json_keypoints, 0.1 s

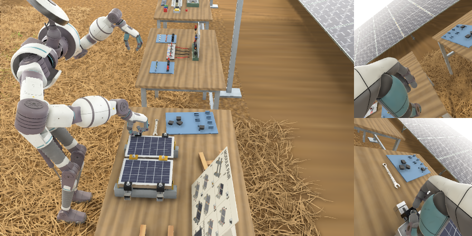R 577 -270 114, 0 -1 -100, 84 54 -1, 5, tips 24 40 134, 27 77 136, 9 54 92. L 444 524 291, 1 1 -100, -100 0 -1, 40, tips 21 -28 153, 33 -89 155, 9 -88 155. Base. Camera 807 -1739 1232, -1 83 -56, 100 3 2
{"right": {"points": [577.2, -268.2, 234.0, 566.2, -276.6, 114.1, 587.7, -263.0, 113.9], "thumb": [24.0, 39.8, 133.5], "index": [26.6, 77.1, 135.7], "middle": [8.9, 54.2, 91.8]}, "left": {"points": [443.8, 523.2, 410.7, 414.4, 524.0, 290.6, 474.3, 523.9, 290.9], "thumb": [21.0, -28.1, 153.2], "index": [33.4, -88.8, 154.7], "middle": [8.6, -88.1, 154.7]}, "base": [0.0, 0.0, 0.000]}

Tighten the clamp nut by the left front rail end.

{"right": {"points": [578.1, -268.9, 234.3, 569.0, -278.9, 114.4, 586.7, -260.5, 114.2], "thumb": [23.9, 39.5, 133.1], "index": [25.8, 77.3, 135.7], "middle": [8.9, 54.3, 92.0]}, "left": {"points": [444.1, 523.0, 410.3, 414.8, 523.7, 290.1, 474.5, 523.6, 290.4], "thumb": [21.1, -28.2, 153.2], "index": [33.4, -89.0, 154.8]}, "base": [0.0, 0.1, 0.000]}
